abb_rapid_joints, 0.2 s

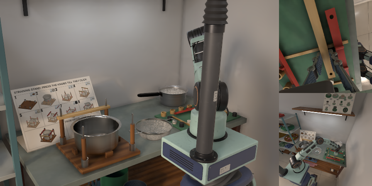R joints 34 59 -25 76 29 55 24, 426 -437 888, 0 6 -100, -100 0 0, 23. Torso joints 425. Base. Camera -656 798 1551, 77 -55 -32, -58 -82 1
MoveAbsJ [34.1,58.5,-24.9,75.7,28.9,54.6,23.8], vmax, fine, tool0;
g_MoveTo 22.7;
Set_torso [424.7];
Set_base [0.0,0.0,0.0];

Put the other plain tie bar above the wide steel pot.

MoveAbsJ [34.0,58.0,-25.0,75.8,28.7,54.9,23.9], vmax, fine, tool0;
g_MoveTo 0.0;
Set_base [0.0,-0.2,0.0];
